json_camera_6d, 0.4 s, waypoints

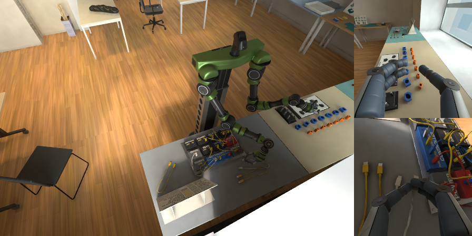R 579 352 1521, -68 42 60, -25 -91 34, 2, tips 0 -10 144, 12 4 143, -12 15 147. L 1160 -79 1502, 92 3 39, 19 84 -51, 23, tips 0 21 145, 12 -20 146, -12 -20 146. Base. Camera 1520, -1 -60 -80
{"right": {"position": [0.579, 0.352, 1.521], "rotation": [-0.690, -0.081, -0.720, -0.250, -0.906, 0.342], "gripper": 0.002, "thumb": [0.000, -0.010, 0.144], "index": [0.012, 0.004, 0.143], "middle": [-0.012, 0.015, 0.147]}, "left": {"position": [1.160, -0.079, 1.502], "rotation": [0.339, -0.544, -0.767, 0.188, 0.838, -0.512], "gripper": 0.023, "thumb": [0.000, 0.021, 0.145], "index": [0.012, -0.020, 0.146], "middle": [-0.012, -0.020, 0.146]}, "base": [0.000, 0.000, 0.000]}

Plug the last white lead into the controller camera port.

{"right": {"position": [0.642, 0.292, 1.436], "rotation": [-0.816, 0.020, -0.577, -0.305, -0.864, 0.402], "gripper": 0.000, "thumb": [0.000, -0.001, 0.140], "index": [0.012, 0.003, 0.142], "middle": [-0.012, -0.001, 0.140]}, "left": {"position": [1.161, -0.079, 1.502], "rotation": [0.339, -0.544, -0.767, 0.188, 0.838, -0.512], "gripper": 0.023, "thumb": [0.000, 0.021, 0.145], "index": [0.012, -0.020, 0.146], "middle": [-0.012, -0.020, 0.146]}, "base": [0.000, 0.000, 0.000]}
